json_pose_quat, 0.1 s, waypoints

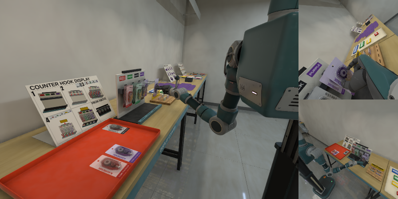R 437 -648 168, 97 -24 -8, -24 -97 0, 23, tips 17 21 124, 16 73 125, 6 45 63, -10 43 56, -22 41 51. Base. Camera 303 456 400, 17 -94 -28, -98 -19 2
{"arm": {"position": [0.437, -0.648, 0.168], "rotation": [0.080, 0.729, -0.089, 0.674], "gripper": 0.023, "thumb": [0.017, 0.021, 0.124], "index": [0.016, 0.073, 0.125], "middle": [0.006, 0.045, 0.063], "ring": [-0.010, 0.043, 0.056], "little": [-0.022, 0.041, 0.051]}, "base": [0.000, 0.000, 0.000]}

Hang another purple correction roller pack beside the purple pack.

{"arm": {"position": [0.444, -0.650, 0.167], "rotation": [0.080, 0.729, -0.091, 0.674], "gripper": 0.008, "thumb": [0.018, 0.041, 0.120], "index": [0.018, 0.053, 0.120]}}
